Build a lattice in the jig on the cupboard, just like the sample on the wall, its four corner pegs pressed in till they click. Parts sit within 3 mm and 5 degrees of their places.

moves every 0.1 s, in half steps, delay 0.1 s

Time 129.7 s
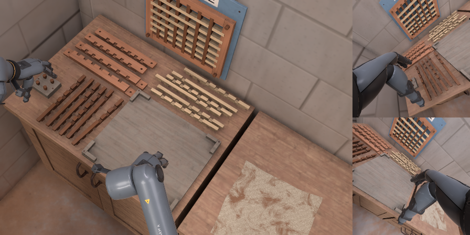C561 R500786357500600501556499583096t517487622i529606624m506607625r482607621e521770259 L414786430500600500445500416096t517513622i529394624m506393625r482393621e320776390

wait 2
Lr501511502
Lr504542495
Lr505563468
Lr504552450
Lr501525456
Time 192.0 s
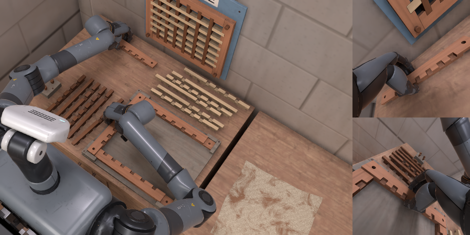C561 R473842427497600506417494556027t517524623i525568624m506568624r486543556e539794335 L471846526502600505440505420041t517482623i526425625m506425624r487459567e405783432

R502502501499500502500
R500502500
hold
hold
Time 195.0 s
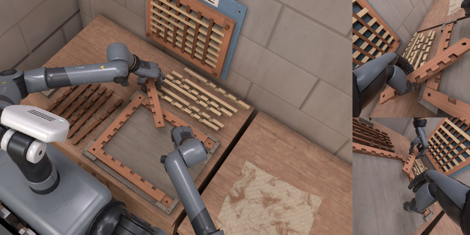C561 R534826397499600504494496600040t517518623i526575625m506575625r487540566e553784281 L506831458504600498402504482028t516476623i525432625m506431624r486458557e395786429

R588492459498536499500 L548498404497530500500
R586490458498538499500 L548498404497530500500
R586490455497538500500 L548500404497530500500
R588490457496538499500 L548498404497532497500
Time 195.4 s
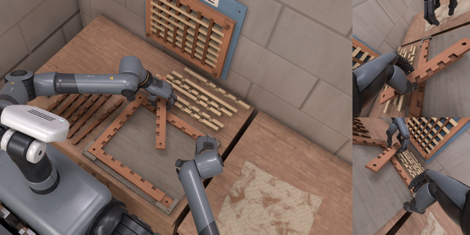C561 R552824388500600503521497598040t517518623i526575625m506575625r487540566e552778271 L516831438503600496400503505028t516476623i525432625m506431624r486458557e404788429

R586490458496538499500 L548498404497532497500
R585490460498536499500 L548500404497530500500
R581490461498534499500 L548498404497530500500
R566492467498528499500 L550498406498530499500
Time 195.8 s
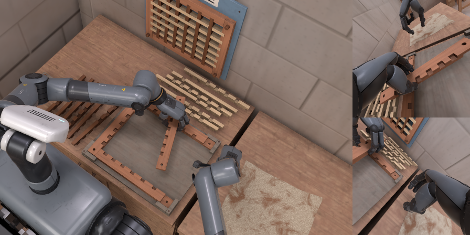C561 R571822378500600501547499588040t517518623i526575625m506575625r487540566e550775265 L527831417502600494404504528028t516476623i525432625m506431624r486458557e416789427

R546494477498520499500 L548498404498530499500
R523498488498510499500 L547500406497530500500
R505498497500504500500 L545502412497528500500
L533508434498522499500
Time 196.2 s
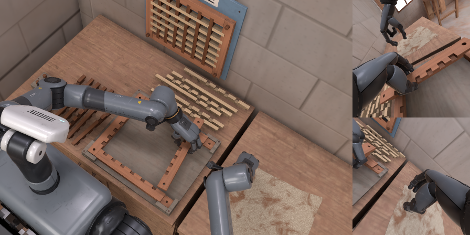C561 R580821374500600500558500582040t517518623i526575625m506575625r487540566e550774264 L537831396500600492413504549028t516476623i525432625m506431624r486458557e430788423

L521514457500514500500
L510510479
R499500502 L502502494498502499500
L499500502
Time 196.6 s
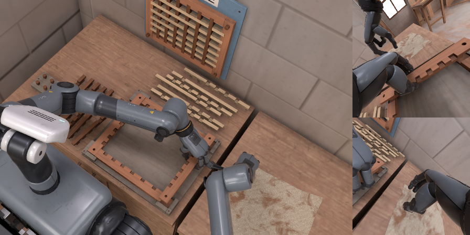C561 R579821374500600501558500581040t517518623i526575625m506575625r487540566e550774264 L541834388499600492417504556028t516476623i525432625m506431624r486458557e435789421

hold
L499502502
L500512500501498498500
L499522502
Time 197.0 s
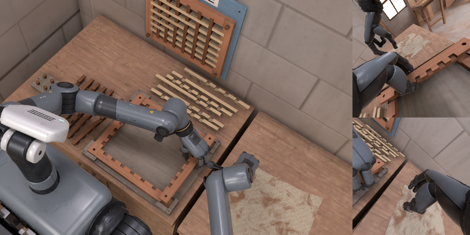C561 R579821374500600501558500581040t517518623i526575625m506575625r487540566e550774264 L541834389500600491418505556028t516476623i525432625m506431624r486458557e435789420

L499522502
L502516501
L503510503
L505504507503500500500
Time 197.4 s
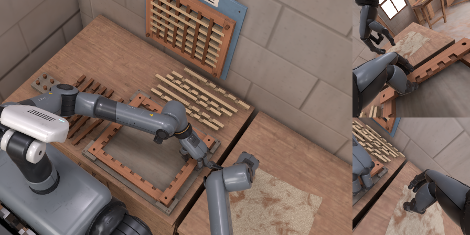C561 R579821374500600501558499581040t517518623i526575625m506575625r487540566e550774264 L541839389501600492417505556028t516476623i525432625m506431624r486458557e435790419

L503504505504500498500
L499508502504500498500
L498508499504500498500
L500506497503500497500
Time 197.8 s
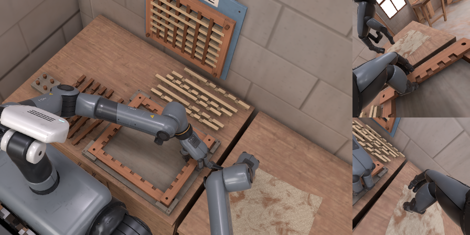C561 R579821374500600501558499581040t517518623i526575625m506575625r487540566e550774264 L542840389501600494417504556027t517476623i525432625m506431624r486458557e434791419

L505504491
L508502488499500502500
L505502491495500503500
L502502494492500503500
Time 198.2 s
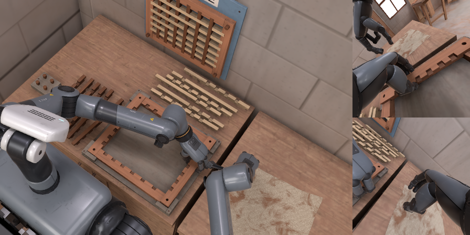C561 R579821374500600500558500581040t517518623i526575625m506575625r487540566e550774264 L543841388501600495417504556027t516476623i525432625m506432624r486458557e436791418

L504504501495500503500
R501500498 L507502504t507461484
L506504502501500498500
L503506500504500495500
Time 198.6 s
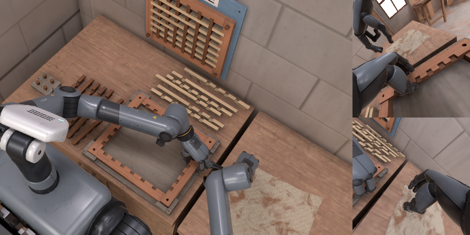C561 R579820374500600500558499581040t517518623i526575625m506575625r487540566e550774264 L543842389500600492417504556028t517476623i525432625m506432624r486458557e436791418

L498506496
L497506495501500498500
L497506497
L500502500
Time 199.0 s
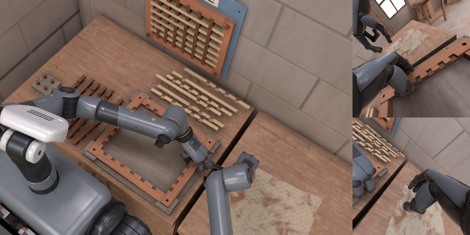C561 R579821374500600500558500581040t517518623i526575625m506575625r487540566e550774264 L543843388502600494418505556027t517476623i525432625m506432624r486458557e435792418

L499500502501498498500
hold
L500500500
hold
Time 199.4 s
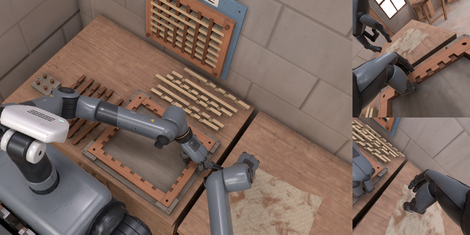C561 R579821374500600501558499581040t517518623i526575625m506575625r487540566e550774264 L543843388502600495417505556027t517476623i525432625m506432624r486458557e435792418

hold
hold
hold
L497498500
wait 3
L500502500500500503500t503479494i499511497m500509497
